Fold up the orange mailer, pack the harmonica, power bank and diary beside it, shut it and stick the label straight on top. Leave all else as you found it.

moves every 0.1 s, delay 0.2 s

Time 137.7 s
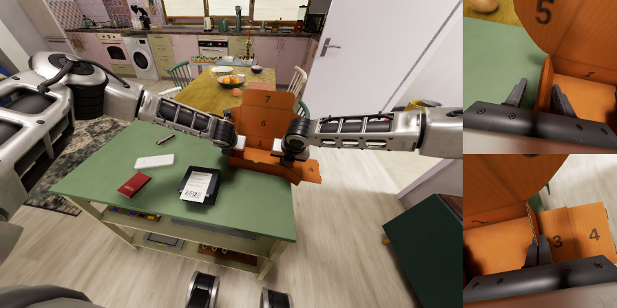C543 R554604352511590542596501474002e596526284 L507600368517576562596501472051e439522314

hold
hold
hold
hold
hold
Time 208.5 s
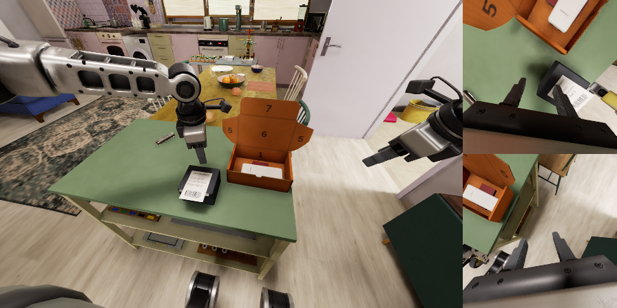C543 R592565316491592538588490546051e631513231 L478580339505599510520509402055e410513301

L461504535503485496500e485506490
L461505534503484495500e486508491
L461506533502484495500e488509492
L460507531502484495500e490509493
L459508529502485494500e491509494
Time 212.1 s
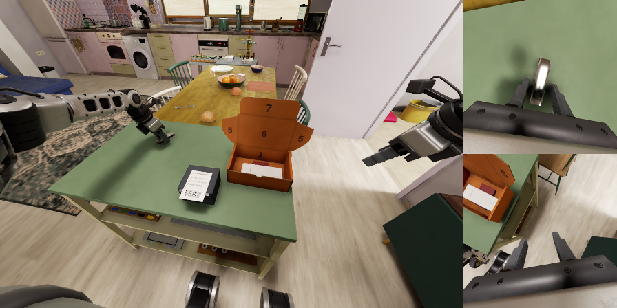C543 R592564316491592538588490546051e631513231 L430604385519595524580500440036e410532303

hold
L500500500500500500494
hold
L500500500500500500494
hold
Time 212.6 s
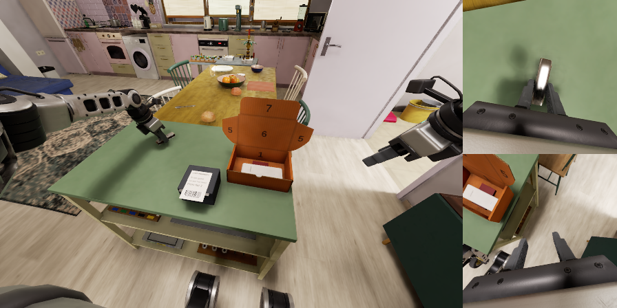C543 R592564316491592538588490546051e631513231 L430604385519595524580500440024e410532303

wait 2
L503490497500500500494
L507479492500501500500
L515468485500505501500
L522464477499509501500
L529465472499512501500
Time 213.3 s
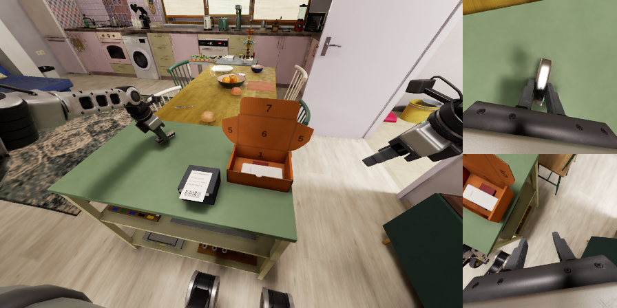C543 R592564316491592538588490546051e631513231 L431600384519595524580500440023e407530302

L533470469499514501500
L536475467498515501500e494485493
L538478467498516501500e498486496
L541481467499516501500e501489499
L542484468499516501500e503491501
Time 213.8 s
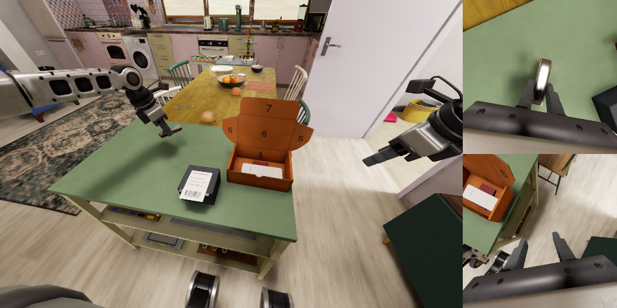C543 R592564316491592538588490546051e631513231 L448582367521596518562501422023e401519295

L543486469499516500500e506493504
L545488470499515500500e510493507
L546491470499515500500e515491510
L547493472499516499500
L548496474499516499500
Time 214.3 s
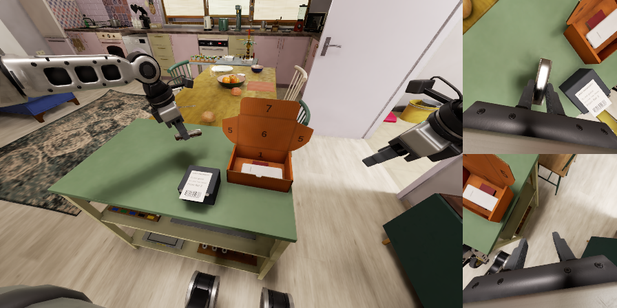C543 R592565316491592538588490546051e631513231 L471575350524597510538501407023e405515298

L549498475500515499500
L550501477500515499500e531496517
L550504479500515499500e534497517
L551507482500515498500e537501517
L551509485500515498500e539505516
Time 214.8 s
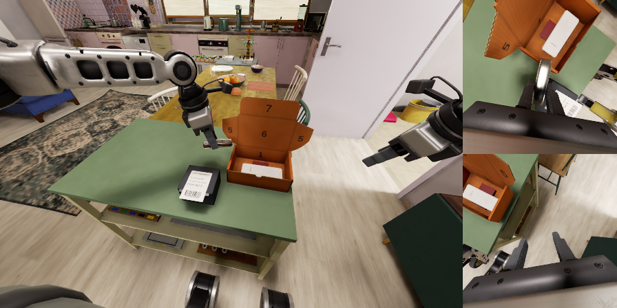C543 R592565316491592538588490546051e631513231 L495573338526596503512500401023e416513305

L551514490500515497500e542509515
L548517494500514497500
L537518499500510498500
L524515503501506499500
L512508503
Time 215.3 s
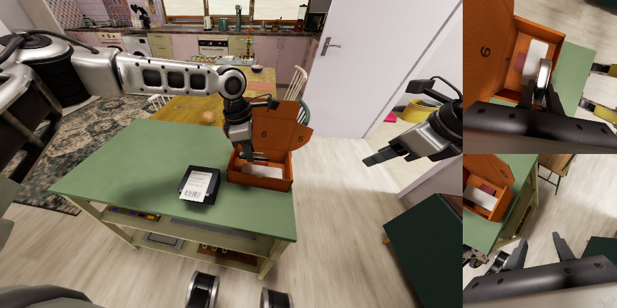C543 R592565316491592538588490546051e631513231 L521580331529595495485499401023e437516313

L503503501
hold
hold
hold
hold
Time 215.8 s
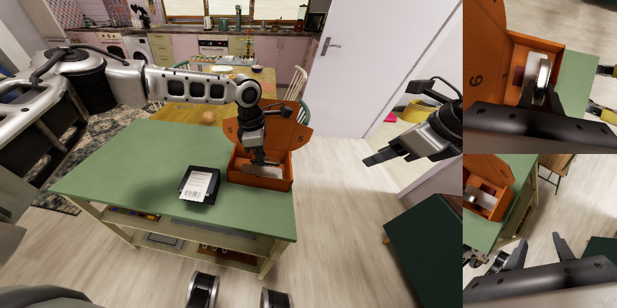C543 R592565316491592538588490546051e631513231 L528584332530595494479500402023e443520314

L500504503
L501510505
L502518505
L501523505
L500523504e503511501
L500520502e504509501
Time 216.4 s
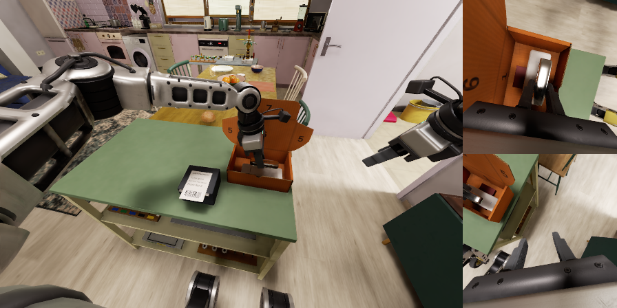C543 R592565316491592538588490546051e631513231 L528589333530595494479500402023e445522315

L501513501e502504500
L500508500
hold
hold
hold
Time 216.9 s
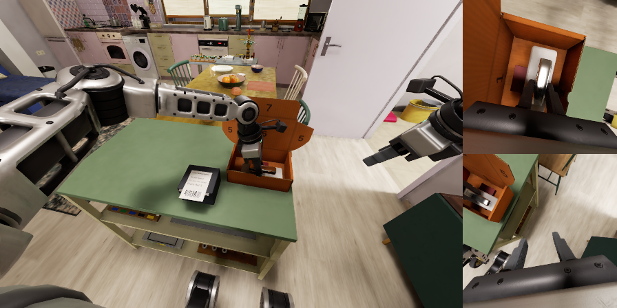C543 R592564316491592538588490546051e631513231 L528597334530595494479500402023e446526315

L500500500499500500514
hold
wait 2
L500499500
L500498500
L500491499
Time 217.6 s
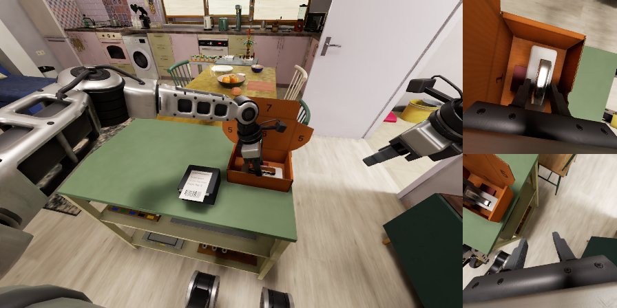C543 R592564316491592538588490546051e631513231 L528597334530595493479499402037e446526315

L500481498
L499475497
L499476496
L499483496
L500492498
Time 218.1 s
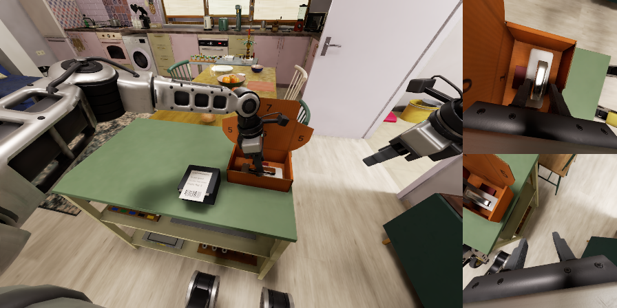C543 R592564316491592538588490546051e631513231 L528588333530595493479500402037e444522315

hold
hold
hold
R498498504499497499482 L496490499501500500495
R494496508498493499500 L491478498501500499500e488486497
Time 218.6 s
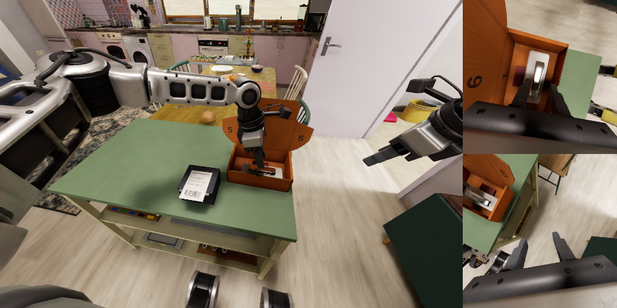C543 R592564316491592538588490546051e631513231 L528585333530595493480500402037e444521314

R489493514497488499500 L481467497502500498500e477480494
R486491518497484499500 L473461498503500497500e466479490
R484490520497483499500 L467459502504501497500
R485489519497483500500 L465460508503501498500
R485490520497482500500 L466463517501502499500
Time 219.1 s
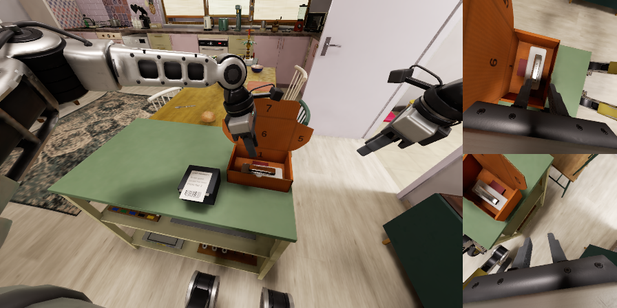C543 R586561323485594531576491565033e627508242 L517568332533594498479505402032e430512310

R485490520498482500500 L469466525500502499500
R484490520498482501500 L474472534499503500500
R484491520498483501500 L478479541499503500500e508495502
R484492521498483501500 L483492545498504501500
R483493521499482502500e480498527 L486503544497504502500
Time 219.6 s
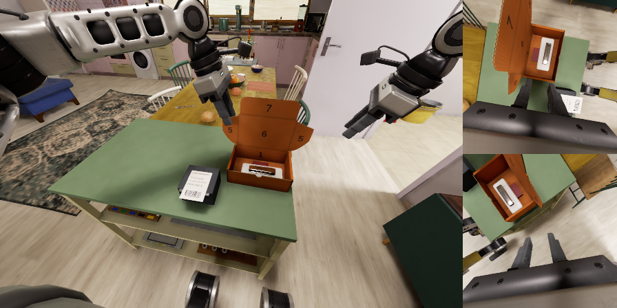C543 R579555333476595521553495585033e621506254 L503553345535594497476506403032e423510307

R482497520499483502500 L492513533497503502500
R482501519500484502500 L497517520
R485506515500488502500 L500512509
R489509510500493501500 L500505503500500500500
R494506505500497500500
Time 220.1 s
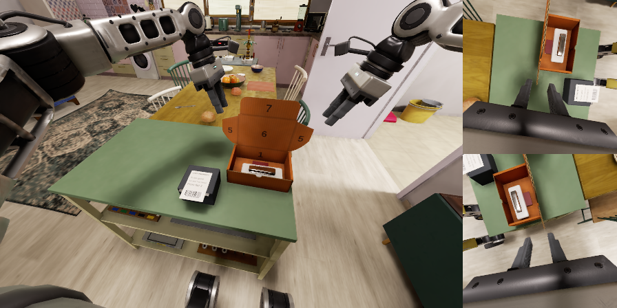C543 R570554343468594510525498597033e610506268 L498556361533594491471501404032e433513311

hold
hold
hold
hold
R498505501499499501500 L502504500499498501500
R496510503497498501500 L503510500497496501500
